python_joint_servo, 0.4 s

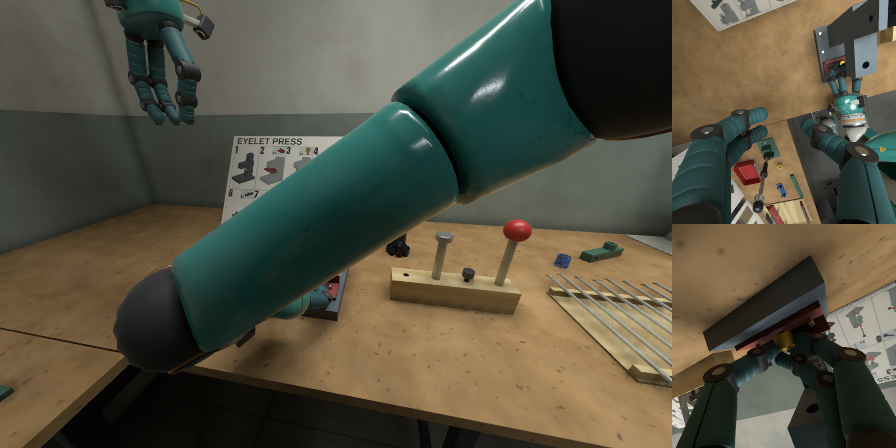R joints 101 -3 -110 77 30 -94 65, 500 119 47, 87 -15 -48, 34 87 35, 4, tips 0 -14 145, 12 17 147, -12 -3 143. L joints 104 80 -67 97 103 -99 113, 496 307 307, -1 0 -100, -33 -94 0, 36, tips 0 27 145, 12 -26 146, -12 -26 147. Torso joints 434. Base. Head 11 23. Camera 194 18 284, 90 17 -39, 19 -98 0
right.servo_j([1.762, -0.056, -1.911, 1.344, 0.522, -1.635, 1.139])
right.gripper.move(0.004)
right.move_thumb(0.000, -0.014, 0.145)
right.move_index(0.012, 0.017, 0.147)
right.move_middle(-0.012, -0.003, 0.143)
left.servo_j([1.812, 1.403, -1.166, 1.701, 1.802, -1.727, 1.977])
left.gripper.move(0.036)
left.move_thumb(0.000, 0.027, 0.145)
left.move_index(0.012, -0.026, 0.146)
left.move_middle(-0.012, -0.026, 0.147)
torso.move(0.434)
base.move(0.000, 0.000, 0.000)
head.move(0.191, 0.401)

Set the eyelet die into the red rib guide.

right.servo_j([1.772, -0.064, -1.927, 1.336, 0.536, -1.625, 1.150])
right.gripper.move(0.000)
right.move_thumb(0.000, -0.005, 0.141)
right.move_index(0.012, 0.003, 0.142)
right.move_middle(-0.012, -0.004, 0.143)
left.servo_j([1.814, 1.403, -1.165, 1.700, 1.802, -1.728, 1.977])
left.move_middle(-0.012, -0.026, 0.146)
